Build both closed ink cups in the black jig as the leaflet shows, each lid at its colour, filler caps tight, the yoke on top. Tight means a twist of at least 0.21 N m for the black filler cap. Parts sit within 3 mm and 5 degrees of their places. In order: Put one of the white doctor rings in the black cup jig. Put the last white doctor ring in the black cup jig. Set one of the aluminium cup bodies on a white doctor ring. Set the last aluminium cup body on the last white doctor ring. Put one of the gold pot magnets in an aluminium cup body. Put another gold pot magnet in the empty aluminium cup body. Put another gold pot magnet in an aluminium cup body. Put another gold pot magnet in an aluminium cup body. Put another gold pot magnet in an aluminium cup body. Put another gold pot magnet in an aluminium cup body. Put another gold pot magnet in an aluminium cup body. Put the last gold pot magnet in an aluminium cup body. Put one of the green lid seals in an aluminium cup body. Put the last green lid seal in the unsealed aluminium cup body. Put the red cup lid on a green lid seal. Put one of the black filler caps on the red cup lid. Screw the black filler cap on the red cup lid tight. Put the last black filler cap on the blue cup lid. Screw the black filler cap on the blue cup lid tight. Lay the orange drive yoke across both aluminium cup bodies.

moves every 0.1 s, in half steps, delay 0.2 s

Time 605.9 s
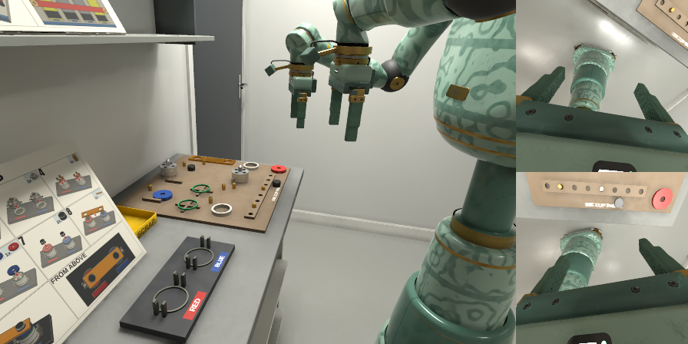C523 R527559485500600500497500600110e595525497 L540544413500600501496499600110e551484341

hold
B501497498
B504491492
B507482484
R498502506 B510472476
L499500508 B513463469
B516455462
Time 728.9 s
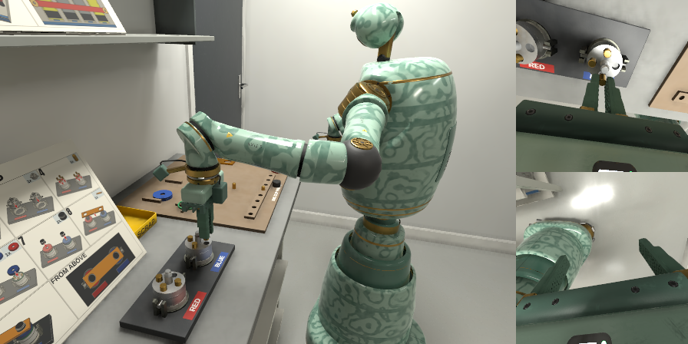C523 R586644605500600500523500597110e647616577 L471600401501600500526500597011e542553390

hold
L500500500
L500502500501500503500
L500504500
L500506500
L500508500
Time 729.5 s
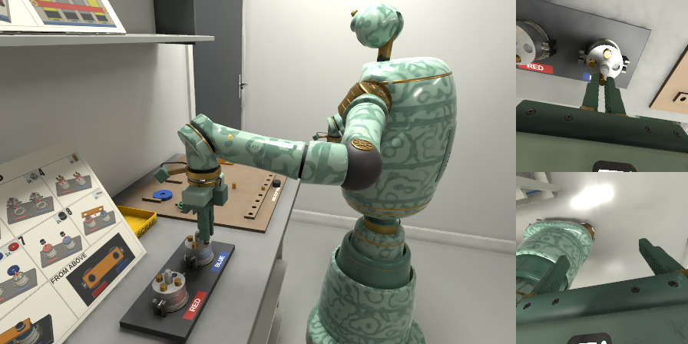C523 R586644605500600500523500597110e647616577 L471601401500600500526500597011e543554390

L500510500
L502510501
L503512499
L500508500
L500504500
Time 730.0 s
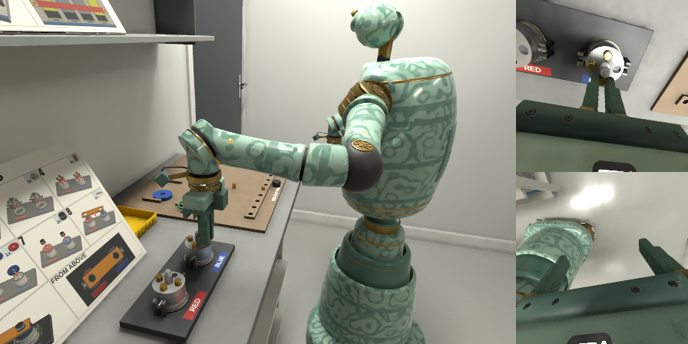C523 R586644605500600500523500597110e647616577 L471603401500600500526500597011e543554390

hold
hold
hold
L500500500500500500512
hold
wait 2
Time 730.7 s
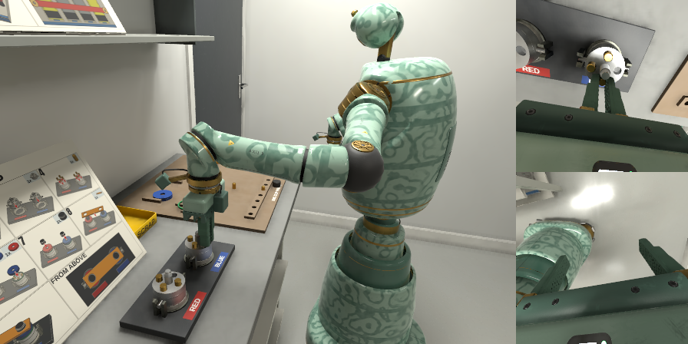C523 R586644605500600500523500597110e647616577 L471604401500600500526500597021e543554390

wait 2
L500480500
L503462503500502500500
L511452526500508500500
L521456554500516500505e503496499
L530470582500526500500e503498499
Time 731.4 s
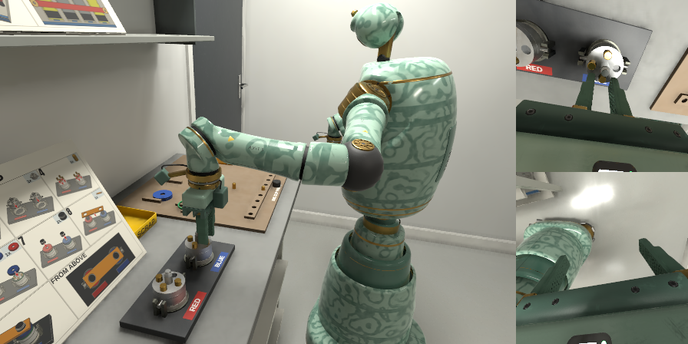C523 R586644605500600500523500597110e647616577 L471601401500600500526500596023e543553390

L537486598500532500500e500498500
L541498608501534498500e493496501
L542500611501534498500e486492503
L542500611501534498500e473488508
L542500611501534498500e466484509
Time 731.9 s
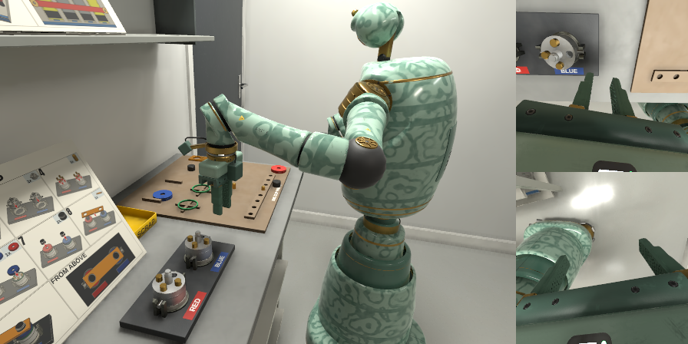C523 R586644605500600500523500597110e647616577 L479594421499600500547501588028e543552390

L542500611503534499500e457478514
L542500611503534499500e445472522
L542500611503536499500
L542502611501536498500
L543502609501534498500
